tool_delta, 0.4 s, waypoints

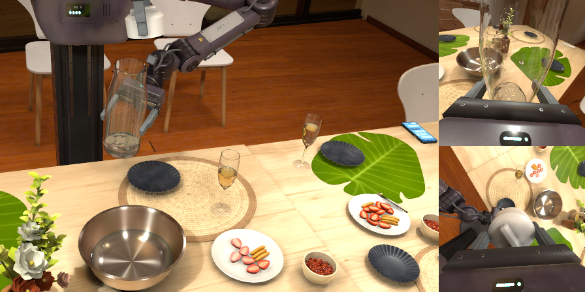R -115 381 1064, 21 97 -12, 0 -12 -99, 84. L -152 622 1037, -33 39 -86, -94 -10 31, 94. Camera 813, 7 54 84, 99 -13 0

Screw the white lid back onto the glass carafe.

R493496531500499500486 L495466473504507510486
